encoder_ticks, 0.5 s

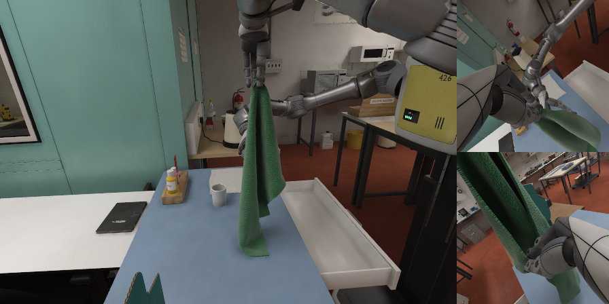R joints 56 40 -45 89 113 -56 23, 638 1 1078, -59 64 -49, 76 65 -7, 0, tips 17 43 135, 25 55 136, 6 53 136, -11 51 132. L joints 96 42 -52 72 120 -87 -37, 678 45 1327, 0 -1 -100, 12 99 -1, 0, tips 17 -42 135, 25 -54 135, 6 -54 136, -11 -51 132. Torso joints 802. Base. Camera 806 680 1381, -6 -93 -36, -100 8 -4
2688,2504,1535,3062,3335,1415,2311,0,17,43,135,25,55,136,6,53,136,-11,51,132,3141,2525,1451,2872,3408,1054,1622,0,17,-42,135,25,-54,135,6,-54,136,-11,-51,132,802,0,0,2048

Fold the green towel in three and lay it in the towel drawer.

2691,2512,1527,3072,3332,1426,2319,0,22,81,116,20,34,126,6,42,129,-11,51,132,3140,2529,1450,2879,3407,1059,1630,0,22,-78,117,20,-34,126,5,-41,129,-11,-52,132,802,0,0,2048
